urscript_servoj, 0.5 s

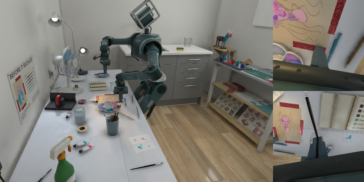R joints 88 8 -92 92 -91 88 -113, 408 46 177, 0 0 -100, 31 -95 0, 3. L joints 36 73 -68 123 63 -70 -41, 308 293 14, 0 -7 -100, -100 3 0, 0. Torso joints 369. Base. Camera 499 1554 685, -22 -88 -42, -97 23 3
servoj([1.5445, 0.1356, -1.5989, 1.6110, -1.5962, 1.5379, -1.9793]) # right
rq_move(247) # right
servoj([0.6232, 1.2692, -1.1949, 2.1466, 1.0961, -1.2215, -0.7125]) # left
rq_move(255) # left
set_torso([0.369])
set_base([0.000, 0.000, 0.0000])

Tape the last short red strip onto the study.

servoj([1.5443, 0.1323, -1.5990, 1.6041, -1.5951, 1.5388, -1.9828]) # right
rq_move(255) # right
servoj([0.6034, 1.2405, -1.2227, 2.1777, 0.9883, -1.2867, -0.6309]) # left
rq_move(254) # left
set_base([0.000, 0.000, 0.0002])
